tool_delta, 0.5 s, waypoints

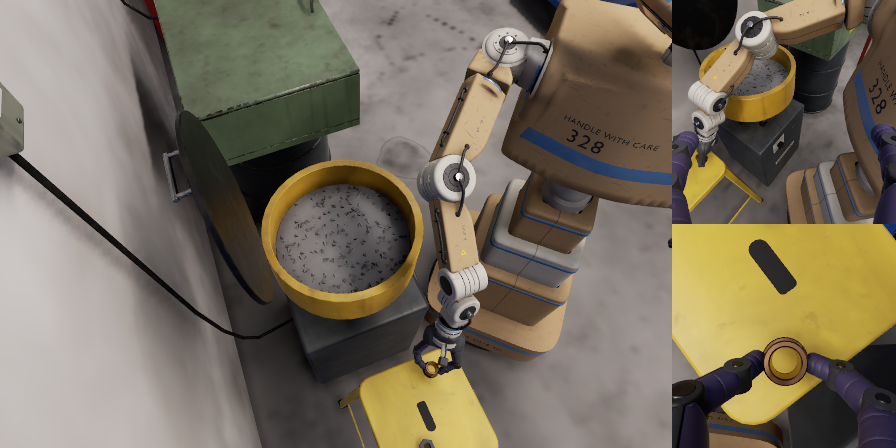R 187 1086 203, -13 91 -40, -95 0 31, 26, tips 0 -20 146, 0 22 146. L 528 589 349, -72 51 47, 52 -4 85, 126, tips 0 75 146, 0 -74 147. Camera 1797, -4 87 49, 100 5 0

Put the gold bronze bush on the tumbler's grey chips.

R517508448500500500485t500516494i500476491 L500500500500500500500
